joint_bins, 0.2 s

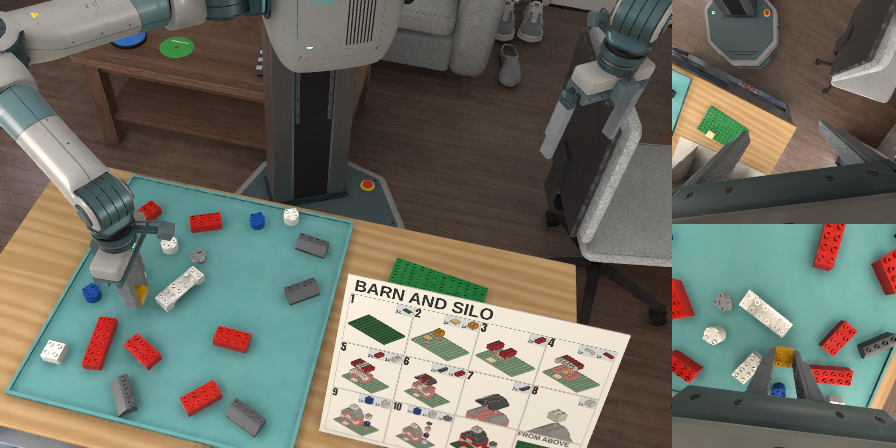R joints 106 70 -120 104 -89 75 -33, 536 -489 45, 0 -1 -100, 91 -41 1, 31. L joints 114 55 -93 106 108 -102 61, 549 329 288, 0 0 -100, -15 99 0, 128. Torso joints 616. Base. Camera 1213 -349 1064, -58 20 -79, 26 96 6

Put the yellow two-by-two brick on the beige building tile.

135 123 134 140 133 137 144 0 128 128 128 128 128 128 128 255 128 128 128 128
